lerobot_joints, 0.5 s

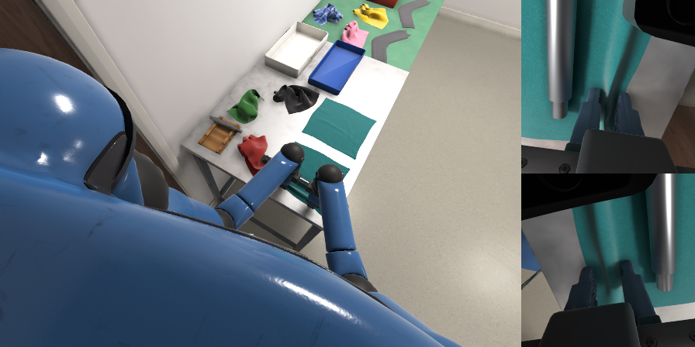R joints -31 11 79 0 -90 -55, 443 4 13, 0 0 -100, 100 -6 0, 30. L joints -12 5 87 0 -92 -81, 455 133 13, 0 0 -100, -100 6 0, 19. Torso joints 806. Base. Head 30 64. Camera 82 31 861, 38 22 -90, 50 -87 0
{"right_j1.pos": -31.1, "right_j2.pos": 11.3, "right_j3.pos": 78.9, "right_j4.pos": 0.1, "right_j5.pos": -90.4, "right_j6.pos": -55.3, "right_grip.pos": 32, "left_j1.pos": -12.5, "left_j2.pos": 4.7, "left_j3.pos": 87.3, "left_j4.pos": -0.1, "left_j5.pos": -92.2, "left_j6.pos": -81.0, "left_grip.pos": 20, "t1.pos": 806.1, "forward.pos": 0.0, "left.pos": 0.0, "turn_left.pos": 0.0, "pan.pos": 30.0, "tilt.pos": 63.8}

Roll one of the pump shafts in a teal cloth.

{"right_j1.pos": -31.0, "right_j2.pos": 12.0, "right_j3.pos": 77.6, "right_j4.pos": -0.4, "right_j5.pos": -89.8, "right_j6.pos": -55.4, "right_grip.pos": 11, "left_j1.pos": -12.2, "left_j2.pos": 5.6, "left_j3.pos": 85.8, "left_j4.pos": -0.1, "left_j5.pos": -91.5, "left_j6.pos": -81.3, "left_grip.pos": 13, "t1.pos": 805.6, "forward.pos": 0.0, "left.pos": 0.0, "turn_left.pos": 0.0, "pan.pos": 30.0, "tilt.pos": 63.8}
